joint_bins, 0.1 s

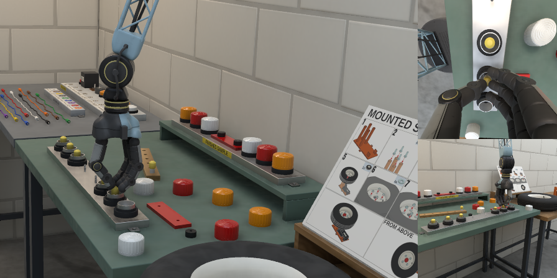R joints 26 75 4 123 13 -19 -23, 422 -141 930, 0 0 -100, 97 -26 0, 1, tips 0 -12 175, 30 9 177, 0 12 178, -30 8 178. Torso joints 933. Camera -478 -1518 1448, 64 73 -24, 76 -65 5

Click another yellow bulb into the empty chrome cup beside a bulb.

128 127 128 129 128 128 128 0 128 127 128 128 128 128 128 128 128 128 128 128 128
